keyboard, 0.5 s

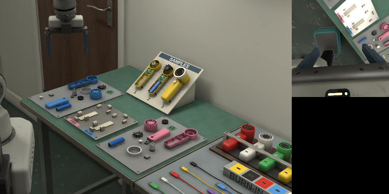R -252 619 1552, 0 100 0, 99 0 16, 110. Base. Camera 942, 1 45 89, 100 -2 0

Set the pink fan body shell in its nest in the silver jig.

> a1 w1 B 53 2 -8.8
